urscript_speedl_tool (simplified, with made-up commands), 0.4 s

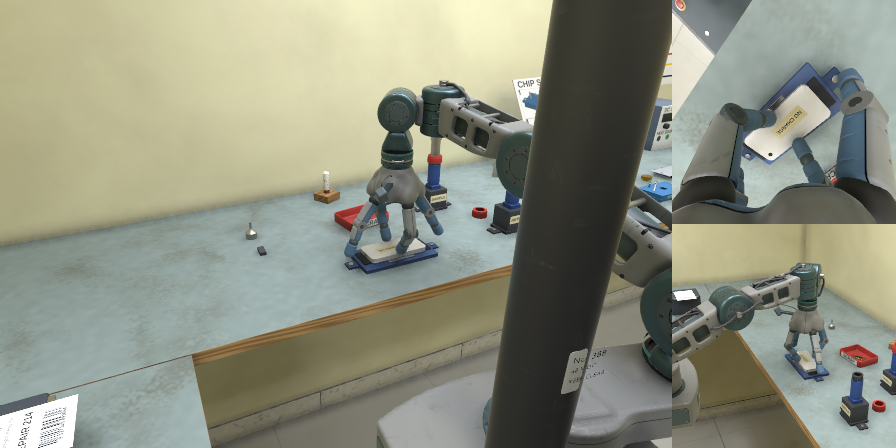R 105 427 832, -1 100 1, -39 -1 92, 38, tips 0 -27 157, 97 0 156, 0 30 158, -105 0 153. Base. Camera 465, -1 42 91, 100 3 0

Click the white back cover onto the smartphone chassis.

speedl(in_tool([0.002, 0.001, 0.016, 0.00, 0.00, 0.00]), a=5)
rq_move(218)
set_thumb([0.000, 0.000, 0.000])
set_index([0.000, 0.000, 0.000])
set_middle([0.000, 0.000, 0.000])
set_ring([0.000, 0.000, 0.000])
set_base([0.000, 0.000, 0.000])
